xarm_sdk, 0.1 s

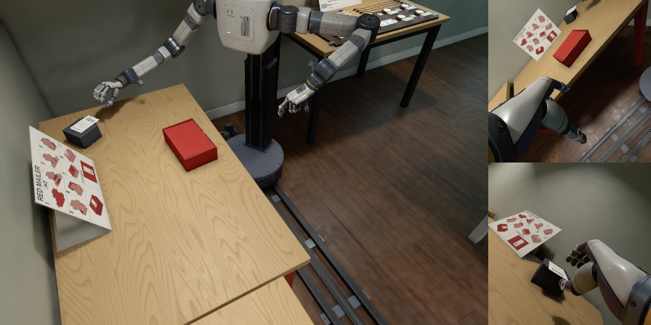R 629 -491 116, 82 6 -57, 57 5 82, 39, tips 15 20 125, 21 74 125, 4 73 125, -13 74 122, -27 77 110. L 374 402 197, 0 0 -100, -64 76 0, 96, tips 15 12 123, 23 -102 126, 6 -106 126, -10 -41 66, -21 -39 59. Base. Camera 1479 773 1041, -62 -35 -71, -48 88 -1
right.set_servo_cartesian([628.9, -491.2, 115.7, 125.0, 0.0, 94.6])
right.set_gripper_position(341)
right.move_thumb(14.9, 19.9, 124.6)
right.move_index(21.2, 73.7, 125.1)
right.move_middle(4.1, 73.2, 125.4)
right.move_ring(-12.8, 74.1, 121.9)
right.move_little(-27.3, 76.5, 109.6)
left.set_servo_cartesian([373.9, 402.0, 197.3, -179.9, 0.2, -139.8])
left.set_gripper_position(850)
left.move_thumb(15.0, 12.3, 122.9)
left.move_index(23.5, -101.6, 125.6)
left.move_middle(6.5, -106.4, 125.5)
left.move_ring(-9.7, -40.6, 66.0)
left.move_little(-20.9, -38.7, 59.5)
base.move(0.0, 0.0, 0.0)

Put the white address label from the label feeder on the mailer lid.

right.set_servo_cartesian([656.0, -499.3, 88.7, 125.0, 0.0, 90.1])
right.set_gripper_position(340)
right.move_thumb(14.9, 19.7, 124.7)
right.move_index(21.1, 73.3, 125.4)
right.move_middle(4.1, 72.5, 124.9)
right.move_ring(-12.8, 74.0, 121.9)
right.move_little(-27.3, 76.4, 109.6)
left.set_servo_cartesian([374.3, 402.1, 197.0, -179.8, 0.1, -139.9])
left.move_thumb(15.0, 12.1, 123.2)
left.move_index(23.8, -105.7, 124.0)
left.move_middle(6.4, -106.6, 125.9)
left.move_ring(-9.7, -40.7, 65.3)
left.move_little(-20.7, -38.8, 59.5)
base.move(0.1, 0.2, 0.0)
